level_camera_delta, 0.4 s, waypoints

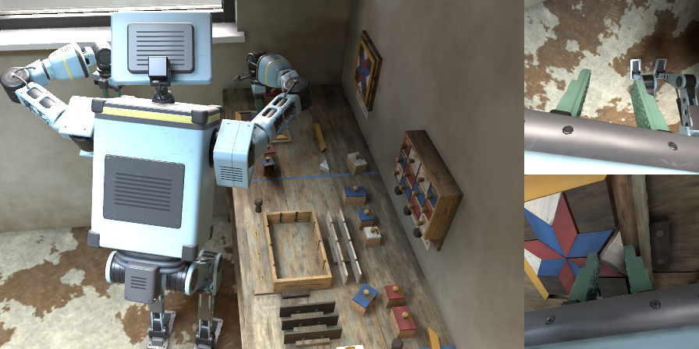R 9 1173 1666, 3 96 -28, -12 28 95, 30. L -562 1098 1612, 0 100 -1, 92 -1 -40, 49. Base. Camera 1211, 1 68 74, 100 -2 0

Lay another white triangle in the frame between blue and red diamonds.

R501505496500500500492 L500500500 B500500500
